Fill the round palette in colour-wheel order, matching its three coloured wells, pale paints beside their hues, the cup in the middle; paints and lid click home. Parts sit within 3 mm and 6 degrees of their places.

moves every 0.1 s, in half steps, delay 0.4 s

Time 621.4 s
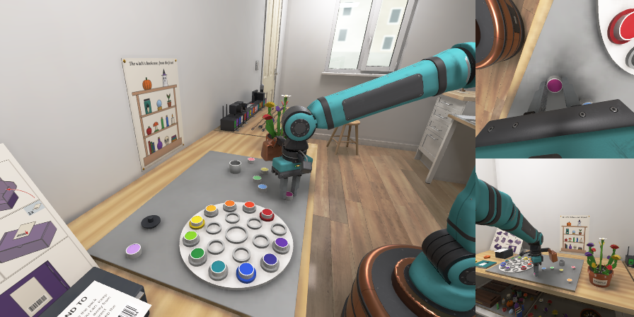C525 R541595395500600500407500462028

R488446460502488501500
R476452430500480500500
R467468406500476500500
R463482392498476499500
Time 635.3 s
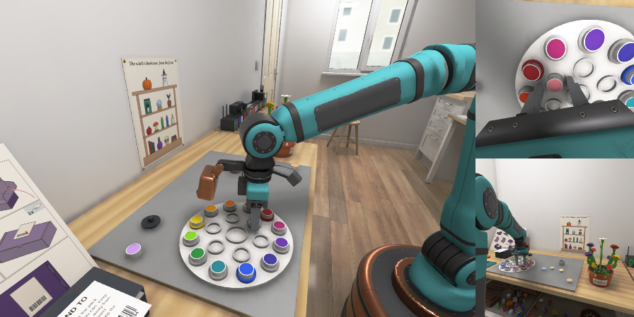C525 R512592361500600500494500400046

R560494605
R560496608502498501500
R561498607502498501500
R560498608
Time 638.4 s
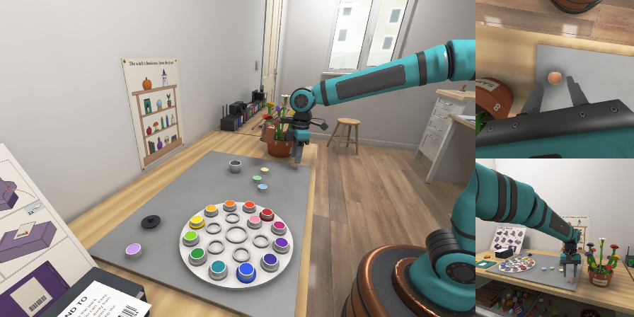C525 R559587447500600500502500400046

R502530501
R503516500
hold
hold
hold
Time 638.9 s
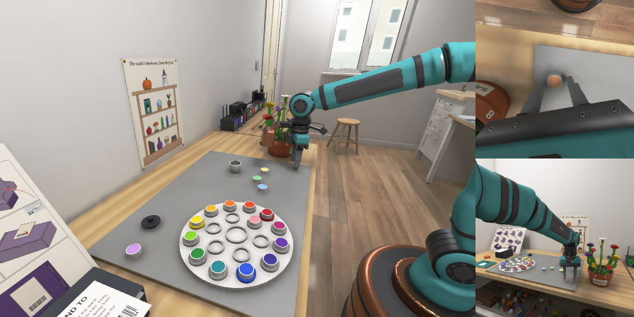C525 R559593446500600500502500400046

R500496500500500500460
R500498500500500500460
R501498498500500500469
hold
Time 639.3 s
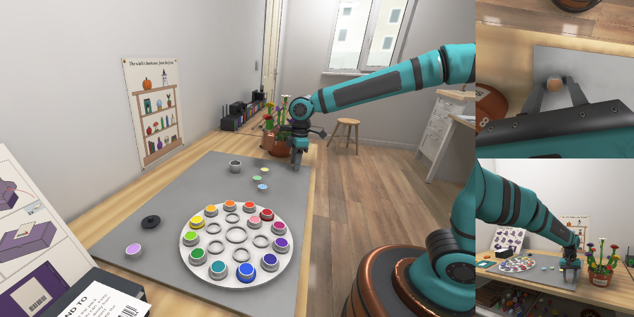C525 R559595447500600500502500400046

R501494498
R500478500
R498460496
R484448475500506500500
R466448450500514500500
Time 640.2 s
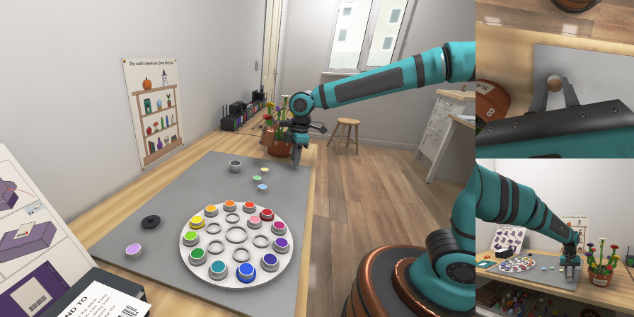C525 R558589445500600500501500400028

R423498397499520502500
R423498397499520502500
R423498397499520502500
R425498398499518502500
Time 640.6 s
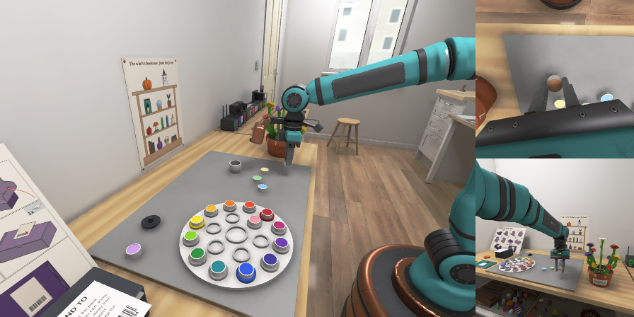C525 R546584430501600500490501401028

R426498396499518502500
R425498398500518500500
R425498398500520500500
R425498398499520502500
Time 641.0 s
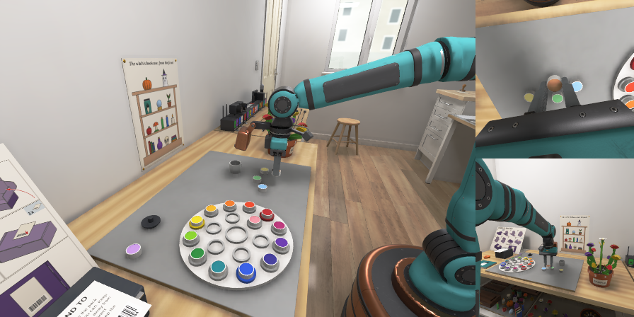C525 R532584412500600500477501403028

R425498398499520502500
R425498401499518502500
R432502408499518502500
R440506417499518502500
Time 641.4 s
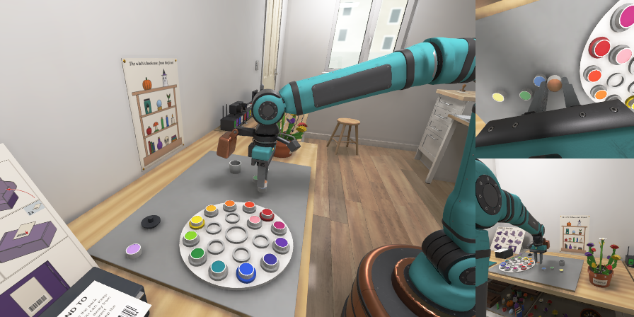C525 R518584393501600501466501406028

R457508438499520502500
R469512458500518500500
R486508479500512500500
hold
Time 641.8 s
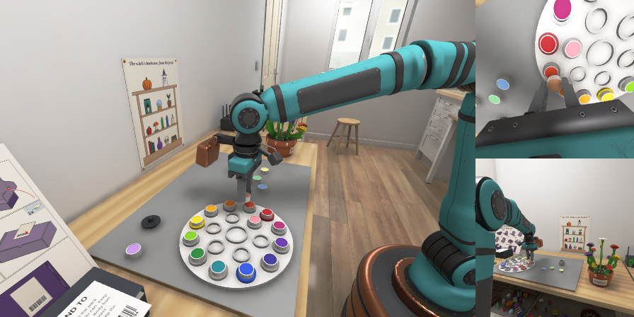C525 R505585375500600501455501411028

R503498500499502502500
hold
hold
hold
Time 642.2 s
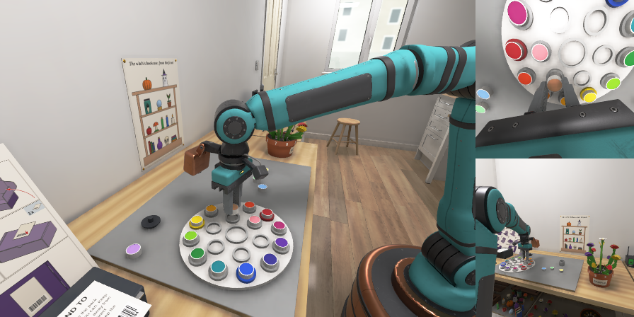C525 R498587366500600501446501416028

hold
hold
R503496502
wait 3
R502508501
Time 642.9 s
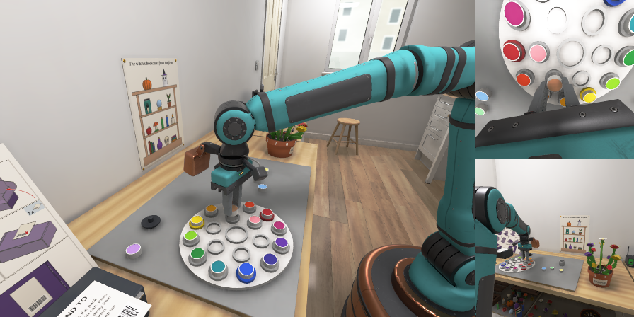C525 R498587366500600500445500417028

R502520501
R502528501
R502526501
R504530501
R502536501
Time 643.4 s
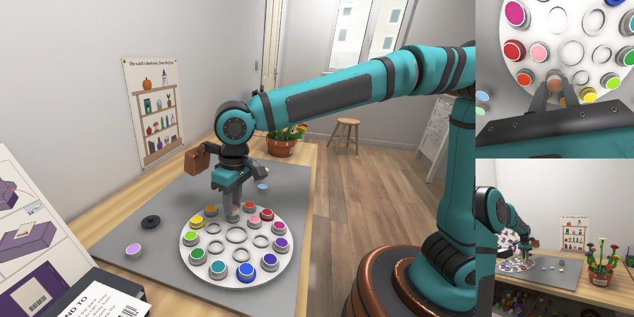C525 R498588366500600500445500417028

R503534500
R503530500
R503516500500500497500
R502500501
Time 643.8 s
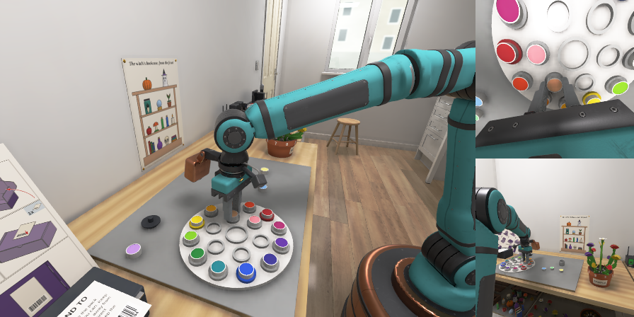C525 R498592366500600500445500417028

R502498501
hold
hold
R503496500500500500512
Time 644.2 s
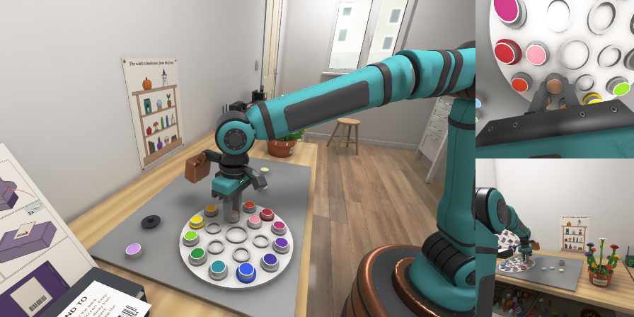C525 R498593366499600500445500417028

hold
R503494500
R503490502
R503478502
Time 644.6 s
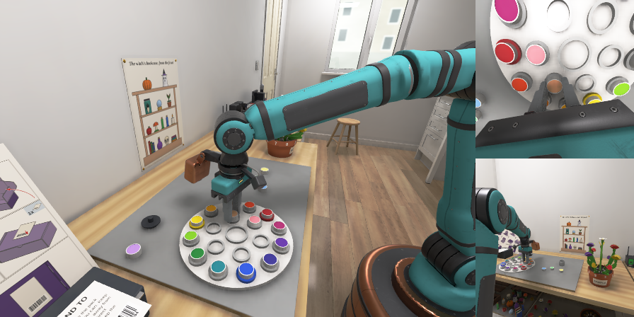C525 R498593366500600500445500416028

R502468501
R503470500
hold
hold
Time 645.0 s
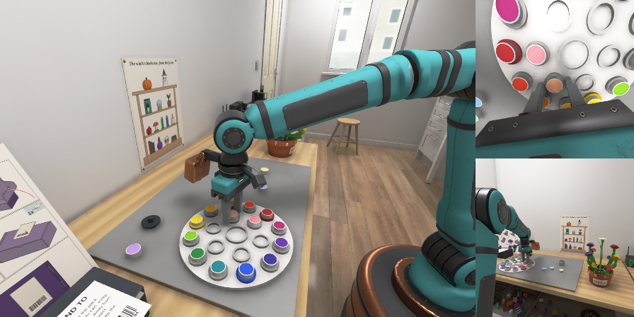C525 R498592366500600500445500416040

hold
R502496501500500500473
hold
hold
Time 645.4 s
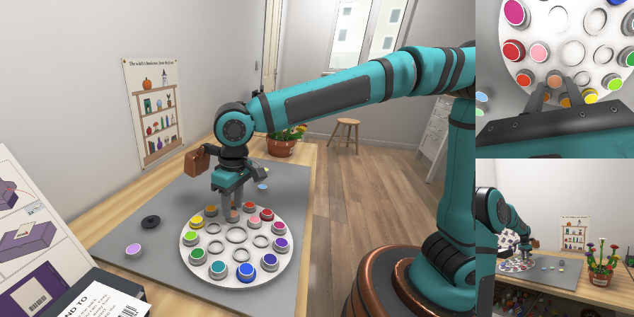C525 R498588366500600500445500416040

R503498500
hold
R503504500
R503512500
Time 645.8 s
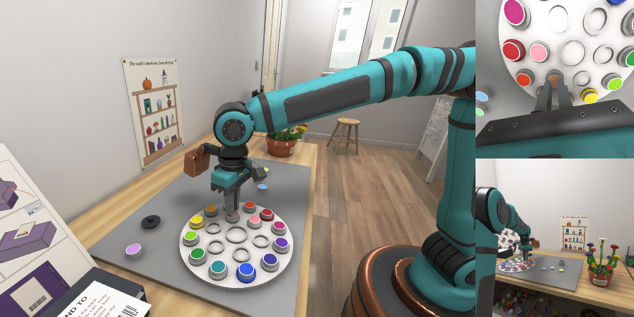C525 R498588366500600500445500416013

R503522500
R502526501
R502530501
R502538501500500500500
R502540501
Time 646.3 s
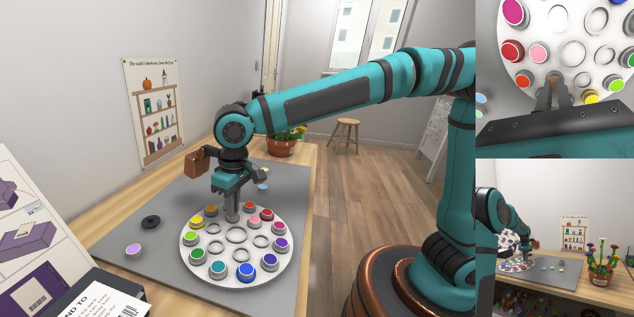C525 R498590366501600500445500416013

R502536501
R502520501
R502500501
R502484501
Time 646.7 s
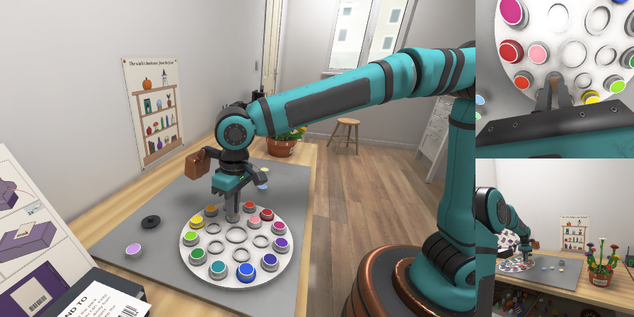C525 R498590366499600500445500416013

R502470501
R504470501
hold
R504492501
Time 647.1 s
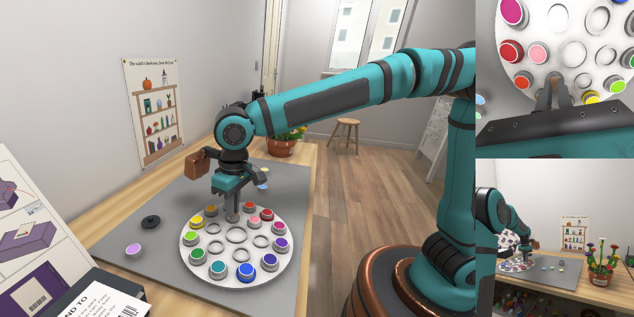C525 R498590366500600500445500416013

hold
hold
hold
R511492521500504500533
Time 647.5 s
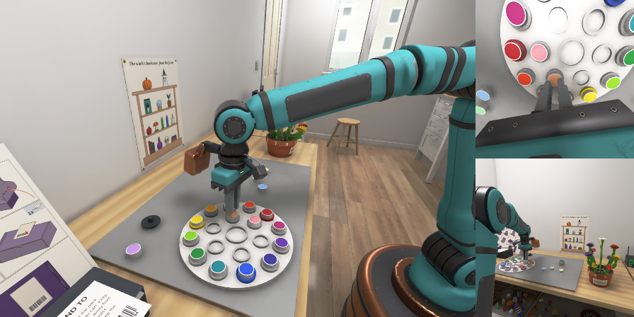C525 R498587366500600500445500416013

R521486544500506500500
R535484576500508500500
R543488595500508500500
R548492611500510500500
R550496618500510500500
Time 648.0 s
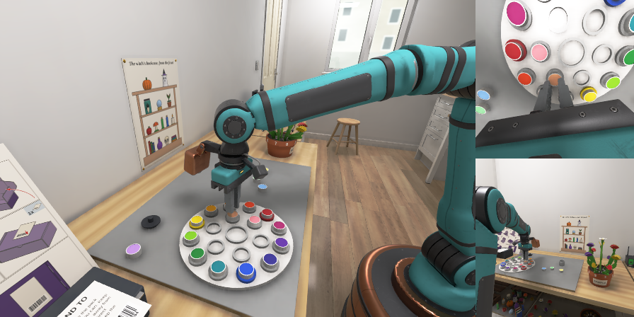C525 R498587367500600500445500417025

R551496619502508501500
R553498620502508501500
R553496620502508501500
R553498620500510500500
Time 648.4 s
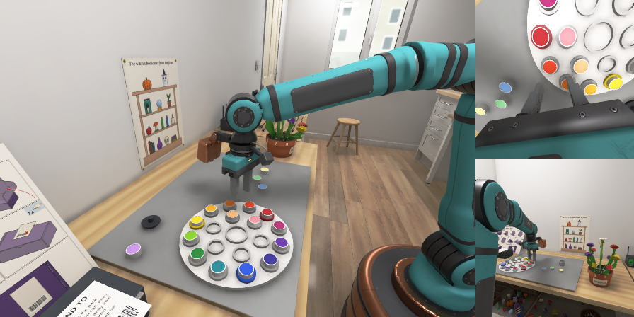C525 R505585383500600500440500420046

R551496619500510500500
R551498616501508498500
R549502610501508498500
R543504597503508500500
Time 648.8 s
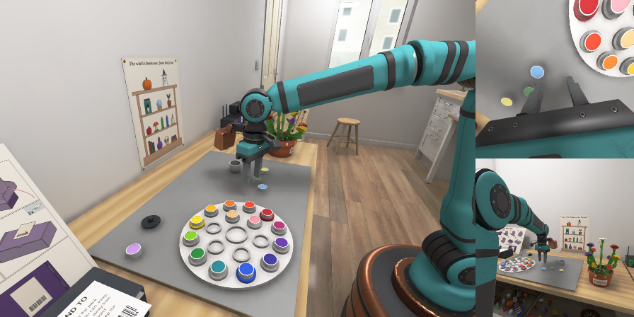C525 R514585404500600500436500423046

R532508576502508501500
R523510551502508501500
R513510525
R507504511
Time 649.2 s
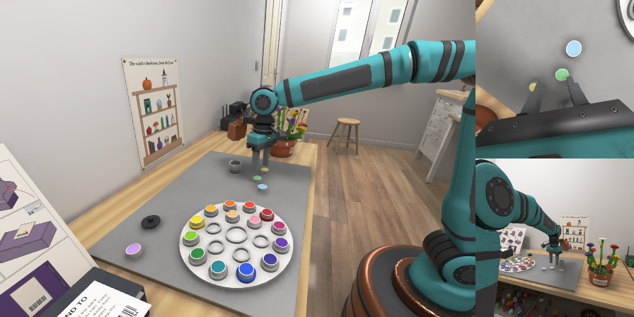C525 R523585425500600499432500427046

hold
hold
hold
hold
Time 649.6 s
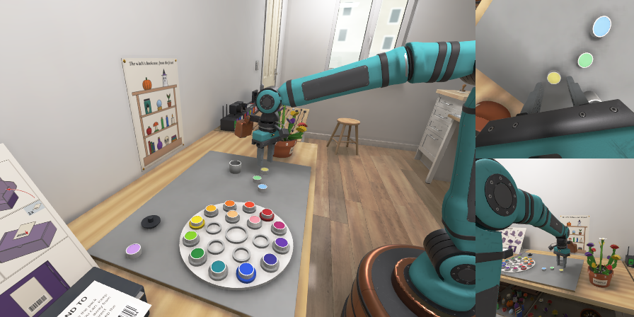C525 R527587436500600500428499431046

hold
R501498498
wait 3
R501518498
R502538497500502500500
R502544497
R501530498
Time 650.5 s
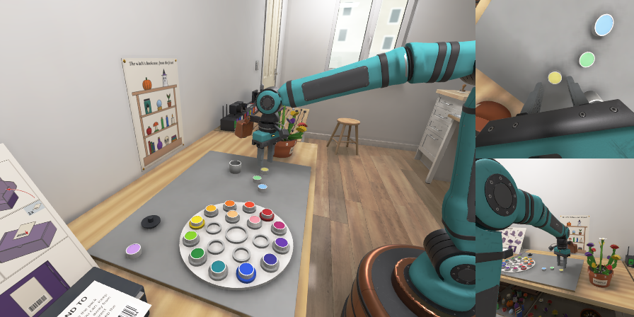C525 R527587436500600500428500431046

R501514498500500500500
hold
hold
R502498501
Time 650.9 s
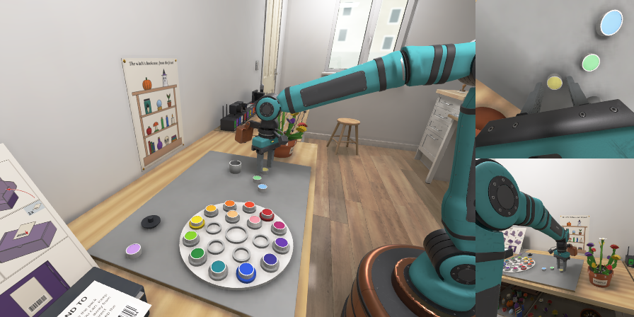C525 R527593436500600500428500431046

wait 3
R503496500500500500460
R503496500500500500460
R503498500500500500467
hold
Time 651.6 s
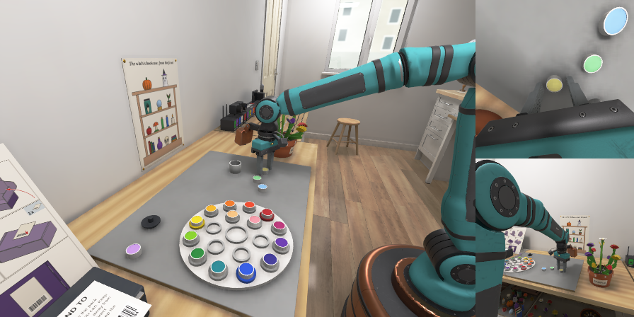C525 R527595436500600500428500431046

R501488498
R500468500
R494452485500502500500
R481444460500506500500
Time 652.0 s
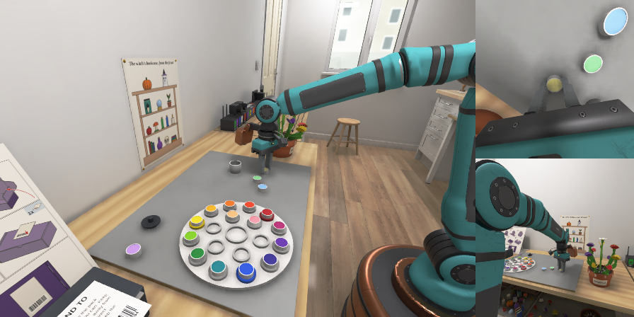C525 R527595436500600500428500431028

R467454428500508500500
R453468405500510500500
R447484392500510500500
R442492386500510500500
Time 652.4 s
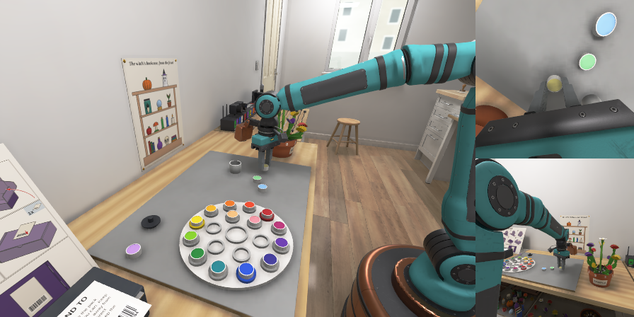C525 R527589435500600500427500432028

R442496386499510502500
R442498386499510502500
R444496387499510502500
R444498387497510500500
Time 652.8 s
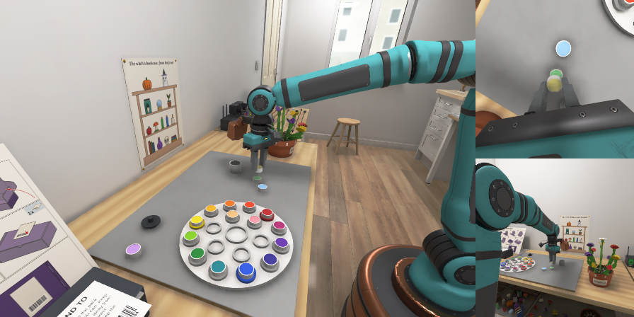C525 R518584418500600501423501436028

R444496387497512500500
R444498387499512502500
R445498386500510500500
R445498386500510500500
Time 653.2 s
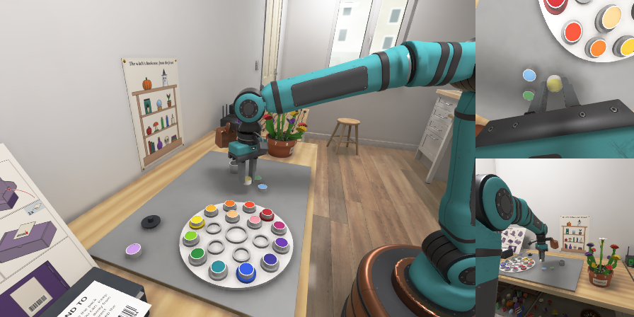C525 R507584397500600501419501441028

R447500392499510502500
R451502400499510502500
R462506419499510502500
R472512442497510500500
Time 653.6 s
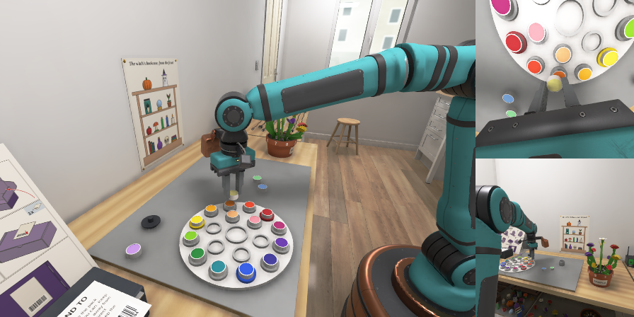C525 R497584377500600501415501447028

R484512465497510500500
hold
R499500494500502500500
hold
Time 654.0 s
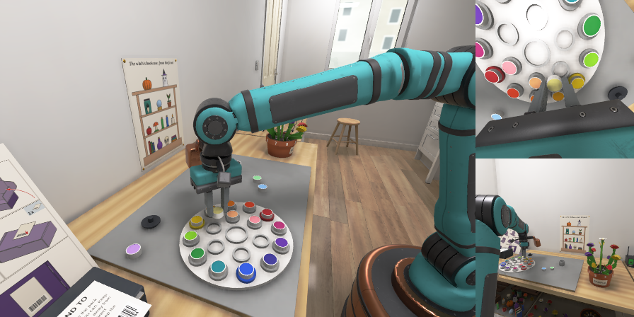C525 R488586359500600501412500452028

hold
R504508501
R504520501
R503528502
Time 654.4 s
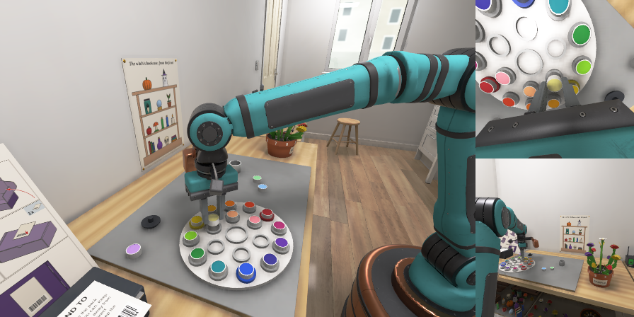C525 R486587356500600500410500455028

R502528501
R503530502
R504534501
R503534500
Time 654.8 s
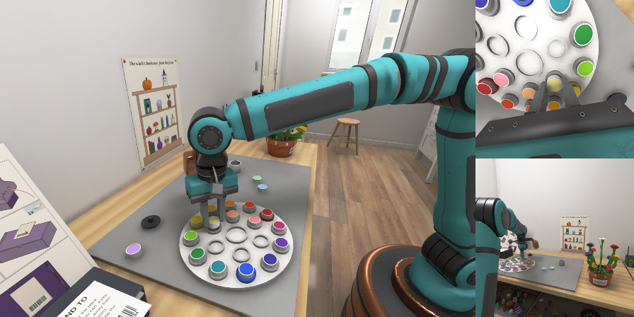C525 R487590356500600500411500455028

hold
R502516501
R502502501
R502500501
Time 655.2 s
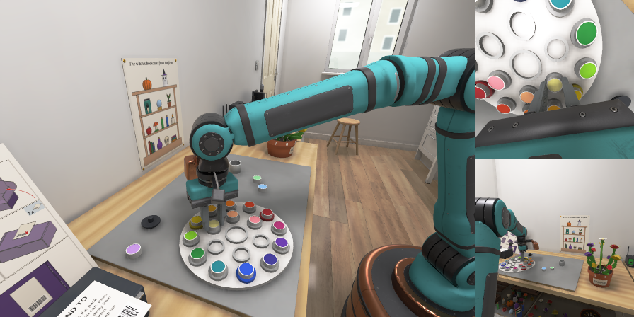C525 R487592356499600500411499455028

hold
hold
R503498500500500500518
hold
R503494500
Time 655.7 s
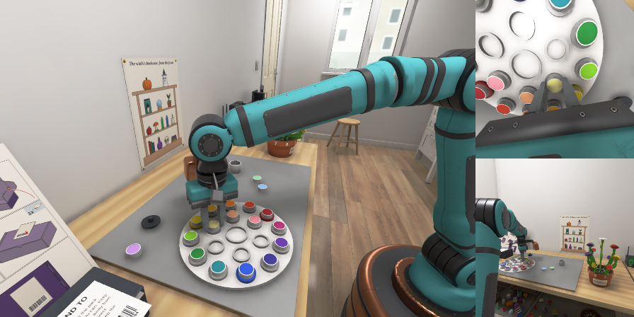C525 R486593356500600500411500455028

R504488501
R503474502
R505462507
R520458533500504500500
R537466567500510500500
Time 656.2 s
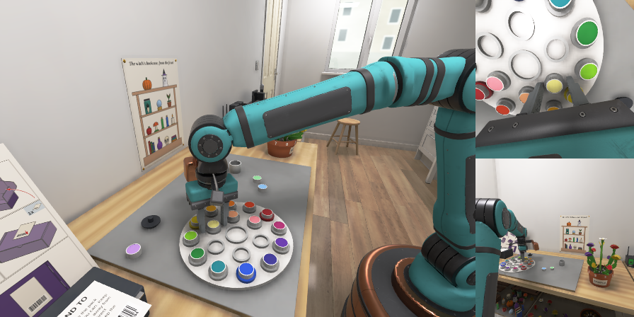C525 R486593356500600500410500455046

R552478599500514500500
R559486613500514500500
R563492618500514500500
R563496618500514500500
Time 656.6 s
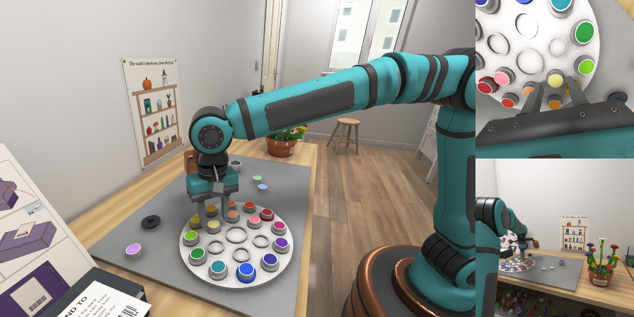C525 R487588358500600500410500456046

R564498619500514500500
R564498619503512500500
R564496619503512500500
R561496617503514500500
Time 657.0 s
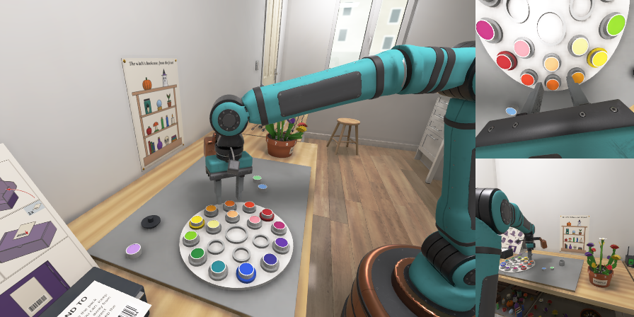C525 R497585377500600499407500464046

R557500608500514500500
R550502598500514500500
R540508575500514500500
R529508553503512500500
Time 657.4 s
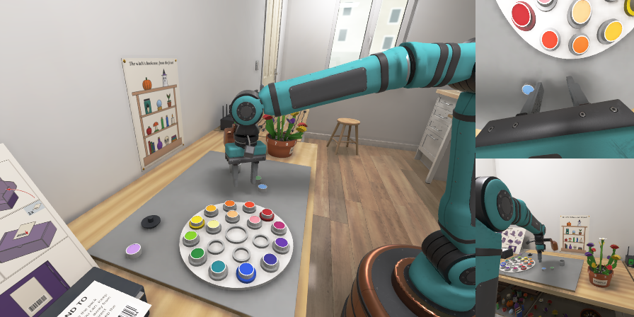C525 R508585398500600500404500471046

R518506529503508500500
hold
hold
hold
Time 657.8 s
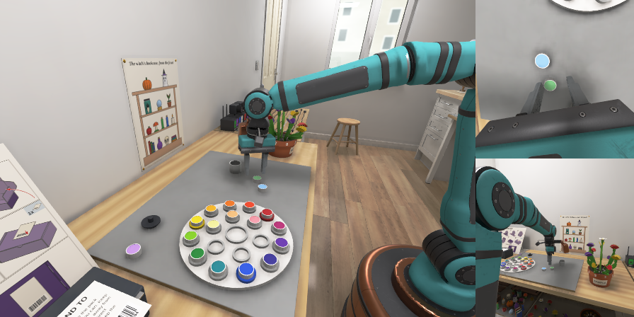C525 R517586416500600499402500480046

R501520498
R503538500
R503544500
R503530500
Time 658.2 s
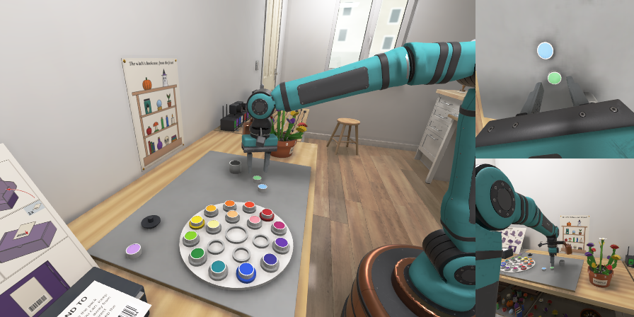C525 R519587420500600500401500484046

R503514500
hold
hold
hold
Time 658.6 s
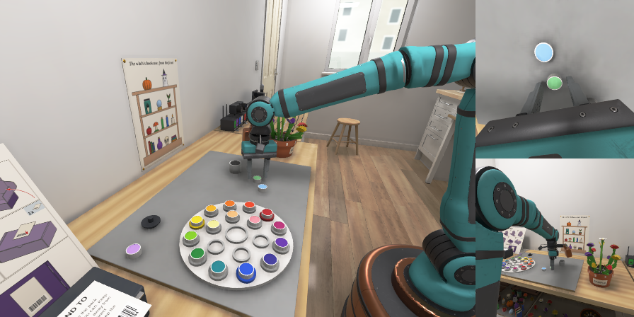C525 R519594420500600500401500484046

R502496501500500500460
R502496501500500500460
R502498501500500500460
R503498500
hold
R503496500500500500466
R503494500
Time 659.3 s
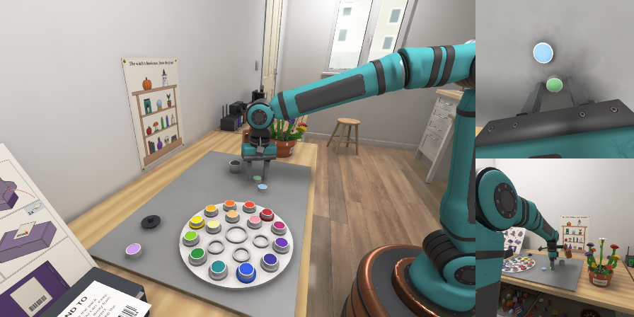C525 R519595420500600500401500484046

R502478501
R501460496
R493446474499504502500
R481446447499508502500
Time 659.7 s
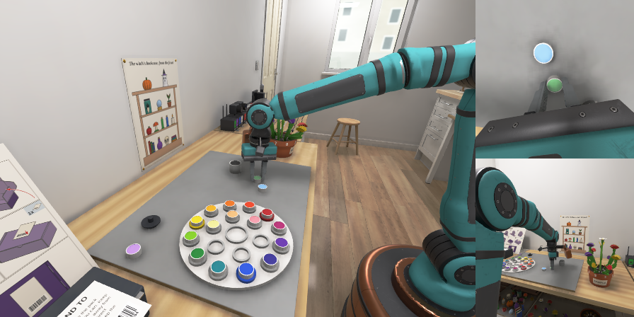C525 R519595420500600500401500484028

R470460418500510500500
R462476399500510500500
R460490389498510499500
R459494387497510500500
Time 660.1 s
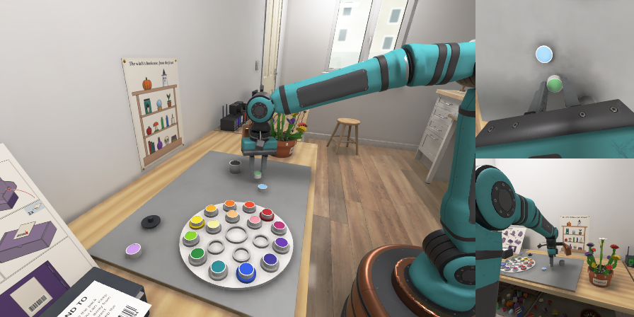C525 R518588417500600500401500485028

R461496388499510502500
R461498388499510502500
R461496388500512500500
R460498389498512499500
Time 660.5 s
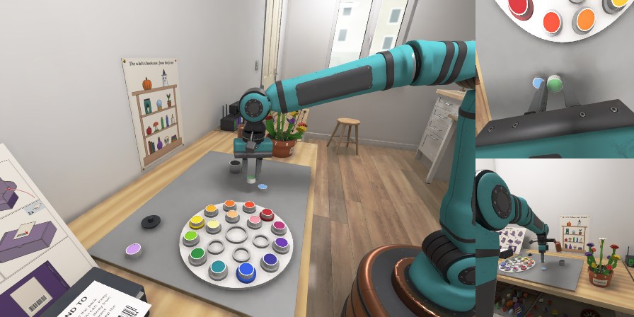C525 R511584399500600501400500491028

R458498388498510499500
R460498389499510502500
R461496388499510502500
R461498391499510502500
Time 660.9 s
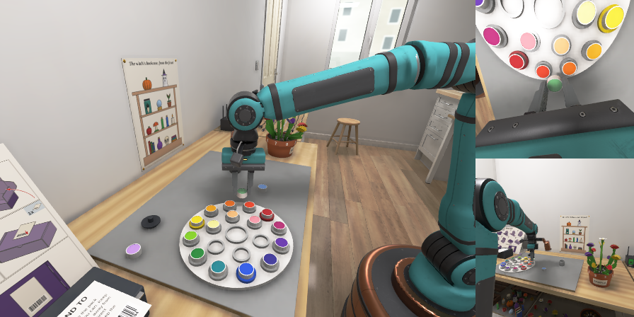C525 R504584379500600501400500498028

R463500398499510502500
R468506408499510502500
R478510431497510500500
R485512455498510499500
